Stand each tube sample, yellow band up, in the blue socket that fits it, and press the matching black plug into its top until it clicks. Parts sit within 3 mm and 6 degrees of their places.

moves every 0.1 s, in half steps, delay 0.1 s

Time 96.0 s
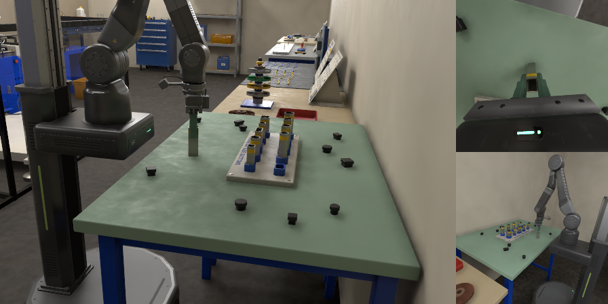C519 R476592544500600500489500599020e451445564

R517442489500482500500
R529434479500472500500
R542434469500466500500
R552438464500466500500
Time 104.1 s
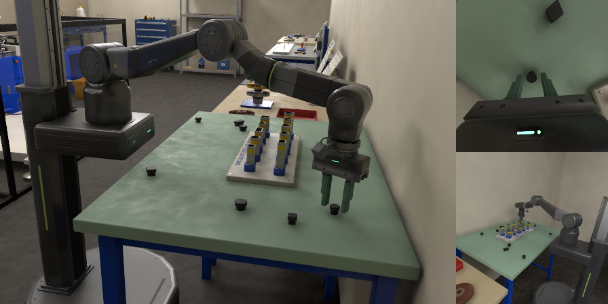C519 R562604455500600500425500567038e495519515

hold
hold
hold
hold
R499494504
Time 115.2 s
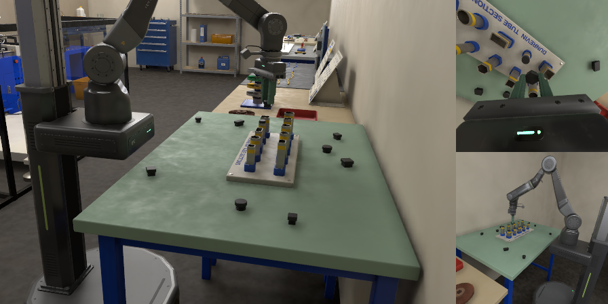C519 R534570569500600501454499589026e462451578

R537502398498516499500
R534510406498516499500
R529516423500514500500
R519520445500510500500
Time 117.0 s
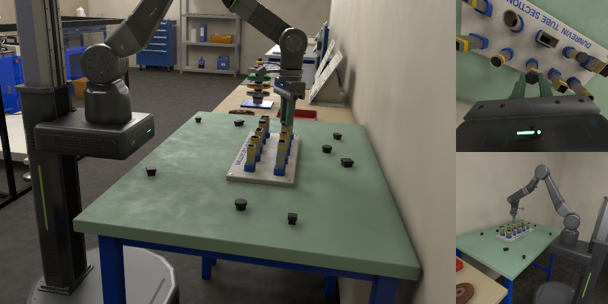C519 R544580542500600500469500595026e477462564

hold
R497514501
R497500501
R497488501
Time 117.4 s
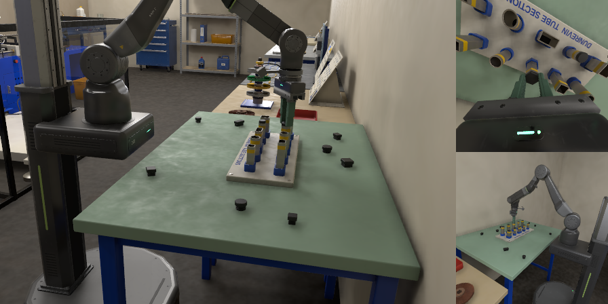C519 R544580542500600500469500595026e477462564

R498484499
hold
hold
hold
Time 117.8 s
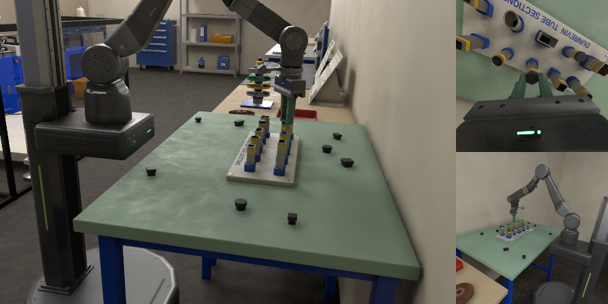C519 R544578542500600500469500595026e476461564

R497506501
R497512501
hold
hold
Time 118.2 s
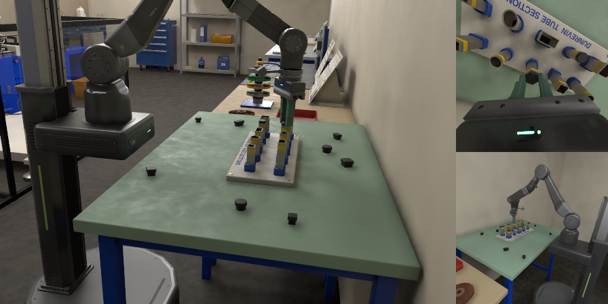C519 R544580542500600500469500595026e476462564

R498500499
hold
R498500499500500500522
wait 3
R499496502
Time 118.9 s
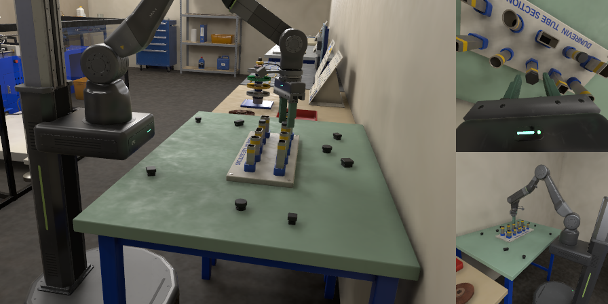C519 R544580542500600500469500595048e477462564

R509482505
R523470513
R550474526
R575488539
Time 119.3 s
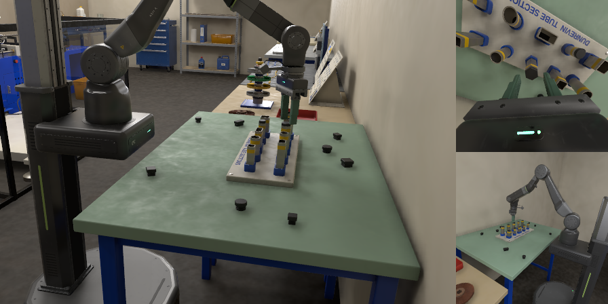C519 R547577543500600500469500595048e476462565

R591506547
R594520546
R588538544
R579554541
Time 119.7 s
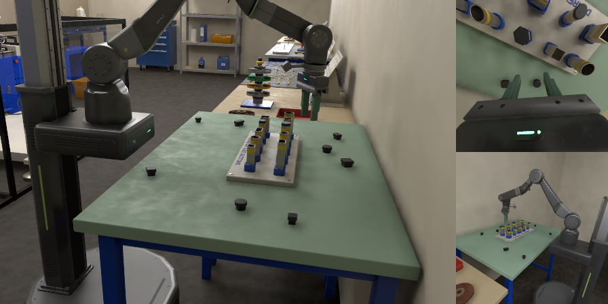C519 R567579554500600500469500595048e490476571

R563568532
R547574522
R528566515
R514550508
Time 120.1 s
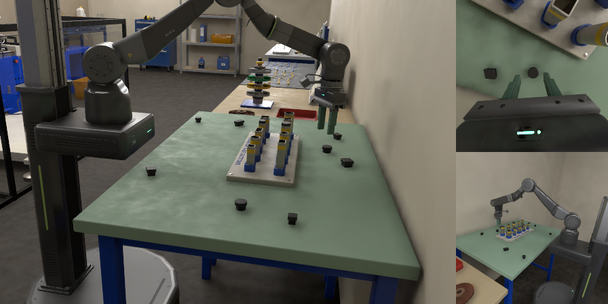C519 R579591560499600500469500595048e499489573

R504524501
R500506500
R498498499
hold
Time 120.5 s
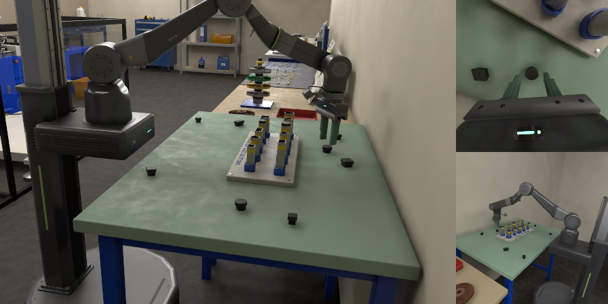C519 R582598561500600500469500595048e502494574

R498502499
R498518499
R498534499
R498526499
R498508499
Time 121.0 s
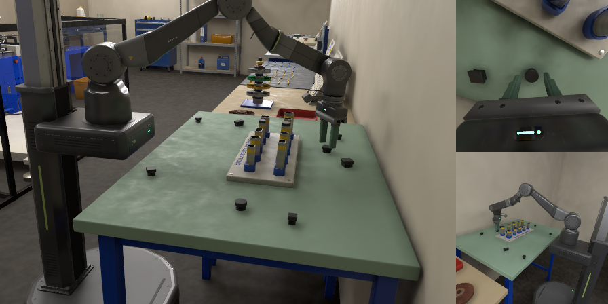C519 R582603561500600500469500595048e503497574

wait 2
R498498499500500500460
R498498499500500500460
R498498499500500500460
hold
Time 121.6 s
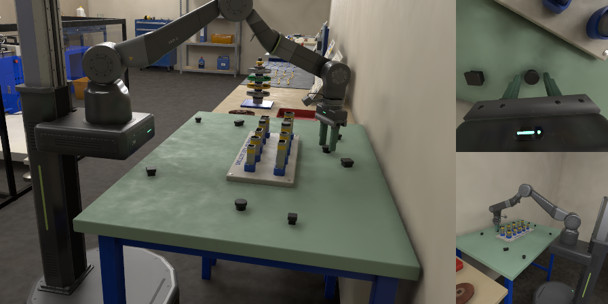C519 R582603561500600500469500595038e503497574

R498498499500500500469
hold
R498496499
R496476500
R492452503
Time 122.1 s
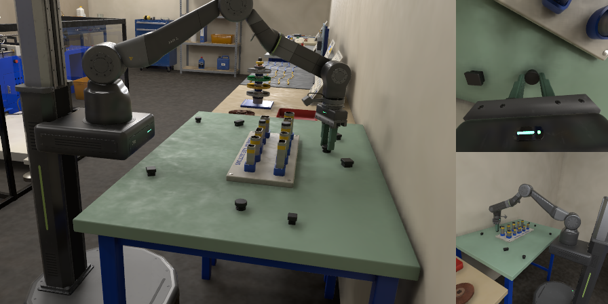C519 R582602561500600500469500595030e502496574

R483428511
R471416519
R460410527
R449414534
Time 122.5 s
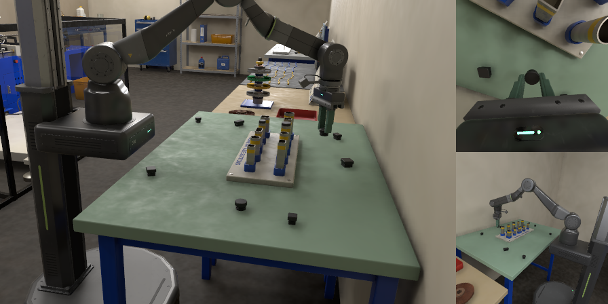C519 R577588564500600500469500595030e497487575

R436426544
R427442551
R424466554
R425486551
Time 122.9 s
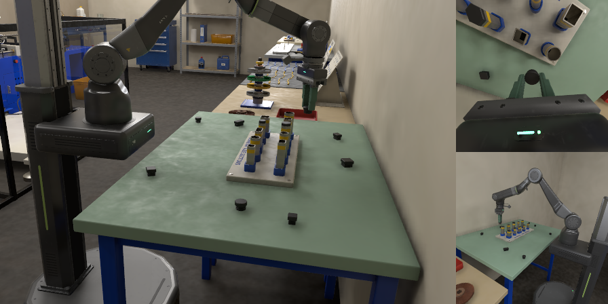C519 R564573574500600500469501595030e485470579

R440502539
R458510527
R479510511
R492502503
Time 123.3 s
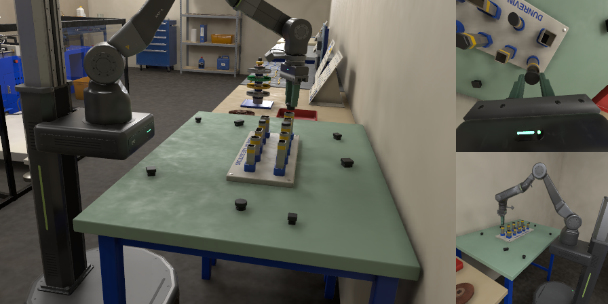C519 R553574581500600500469500595030e477463583

hold
hold
R498506499
R498516499
R496518499
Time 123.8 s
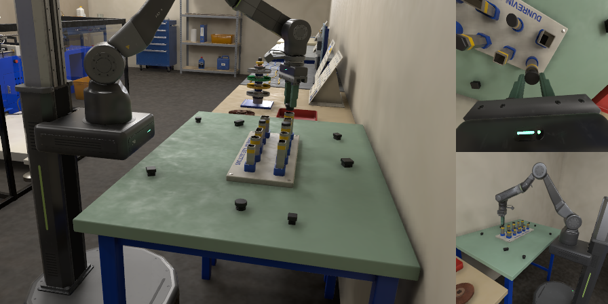C519 R552575582500600500469500595030e477463584

R498516499
R498516499
R498520499
R498516499
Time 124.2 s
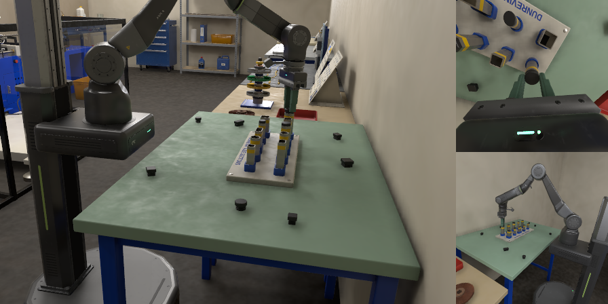C519 R552579582500600500469500595030e478465584

R498516499
R498516499
R498514499
R498500499
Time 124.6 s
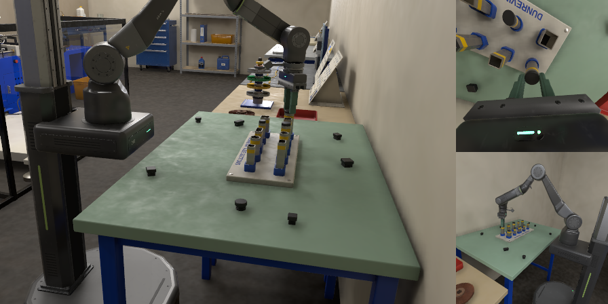C519 R552580581500600500469500595030e479465584

R498488499
R498484499
hold
hold
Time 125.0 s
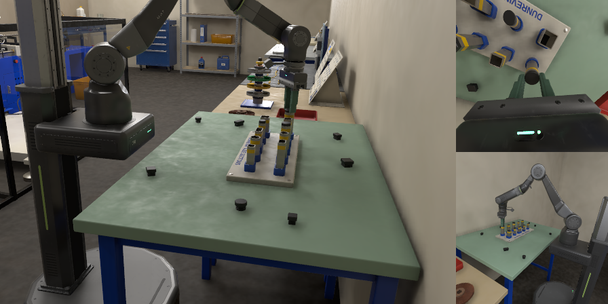C519 R553579582500600500469500595030e478464584

hold
R498506499
R496512499
hold
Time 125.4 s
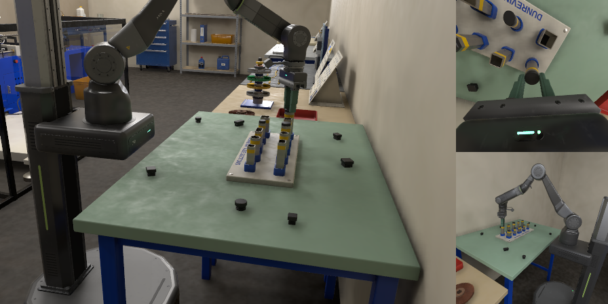C519 R552580581500600500469500595030e479465584

R498500499
hold
hold
R498500499500500500518
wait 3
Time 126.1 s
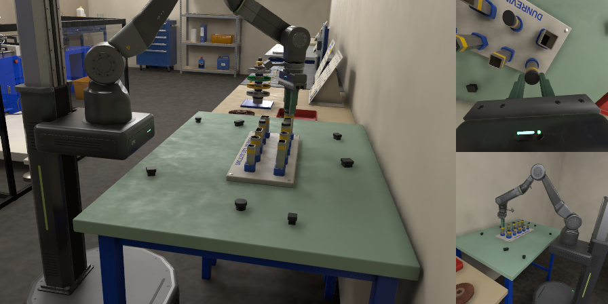C519 R552580581500600500469500595030e479465584

hold
hold
R502490501
R511474504
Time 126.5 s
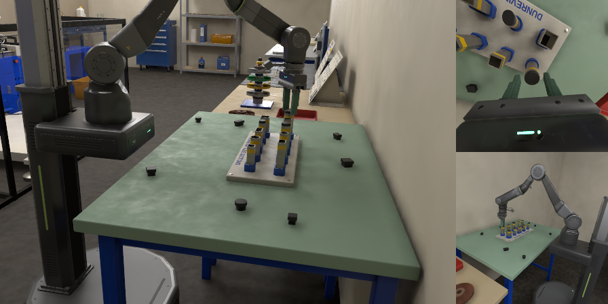C519 R552580582500600500469500595048e479465584

R534470511
R561480519
R582494527
R592502529
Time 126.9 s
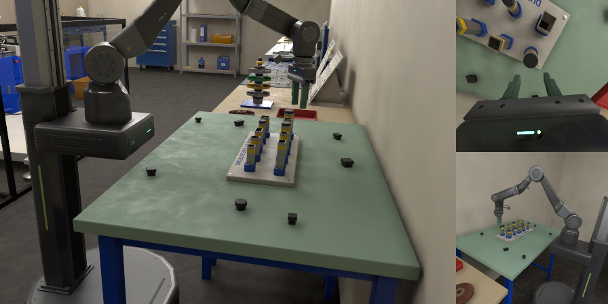C519 R562575585500600500469500595048e481468585

R594510529
R594522529
R587534529501498498500
R582548527
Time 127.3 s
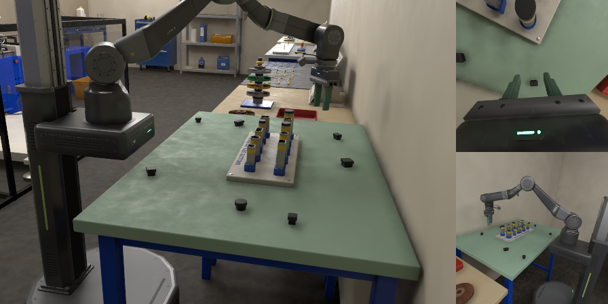C519 R585580592499600500468500595048e498491590

R569558522
R554568516
R538564512
R523552507
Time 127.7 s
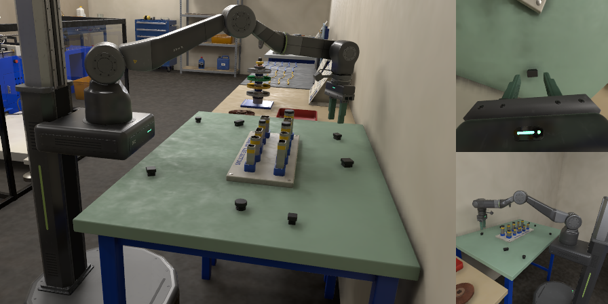C519 R597592596499600500468500595048e506510592

R509532504
R500512500
R498500499
hold
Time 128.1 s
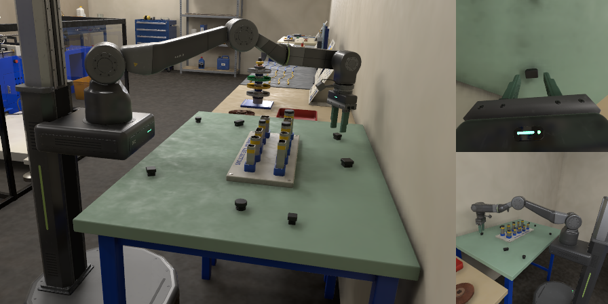C519 R599598597500600500468500595048e508520593

hold
R499518497
R499534497500502500500
R499528497
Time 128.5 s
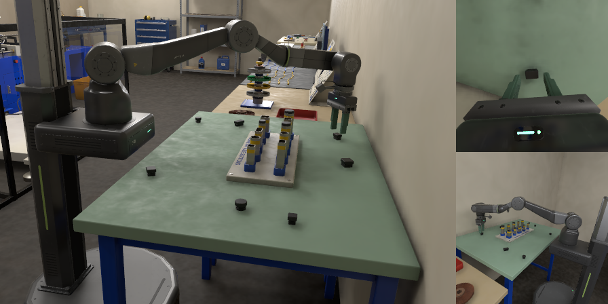C519 R599601597500600500468500595048e508521593

R496508499
R496498499
hold
R498498499500500500460
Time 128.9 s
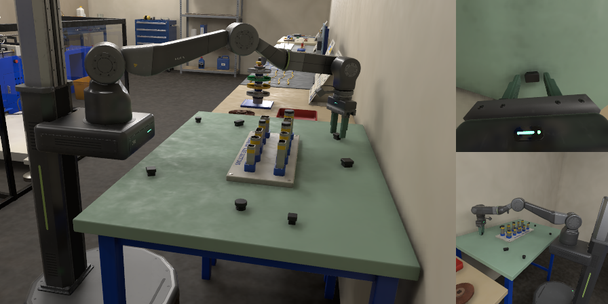C519 R599604597500600500469500595048e509523593

R498498499500500500460
R496498499501500498460
hold
R496496499500500500464
